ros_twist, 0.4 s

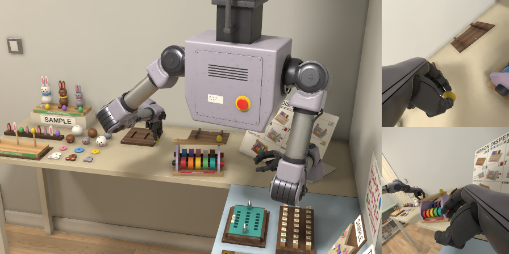R 280 -3 946, -31 86 -40, 89 41 20, 36, tips 15 21 124, 23 73 126, 5 72 125, -11 40 66, -27 38 59. L 412 526 908, 1 1 -100, -98 -20 -1, 12, tips 14 -33 124, 22 -60 125, 5 -61 125, -12 -42 57, -27 -38 52. Base. Camera -1366 -480 1849, 83 39 -40, 42 -91 0

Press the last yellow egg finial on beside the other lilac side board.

right_twist: {linear: {x: 0.000, y: 0.000, z: 0.000}, angular: {x: 0.00, y: 0.00, z: 0.00}}
right_gripper: {position: 0.036}
right_thumb: {thumb_x: 0.000, thumb_y: 0.000, thumb_z: 0.000}
right_index: {index_x: 0.000, index_y: 0.000, index_z: 0.000}
right_middle: {middle_x: 0.000, middle_y: 0.000, middle_z: 0.000}
right_ring: {ring_x: 0.000, ring_y: 0.000, ring_z: 0.000}
right_little: {little_x: 0.000, little_y: 0.000, little_z: 0.000}
left_twist: {linear: {x: -0.058, y: -0.184, z: 0.105}, angular: {x: 0.00, y: 0.02, z: 0.30}}
left_gripper: {position: 0.000}
left_thumb: {thumb_x: 0.000, thumb_y: 0.000, thumb_z: 0.000}
left_index: {index_x: 0.000, index_y: 0.000, index_z: 0.000}
left_middle: {middle_x: 0.000, middle_y: 0.000, middle_z: 0.000}
left_ring: {ring_x: 0.000, ring_y: 0.000, ring_z: 0.000}
left_little: {little_x: -0.001, little_y: -0.002, little_z: -0.002}
cmd_vel: {linear: {x: 0.000, y: 0.000}, angular: {z: 0.000}}
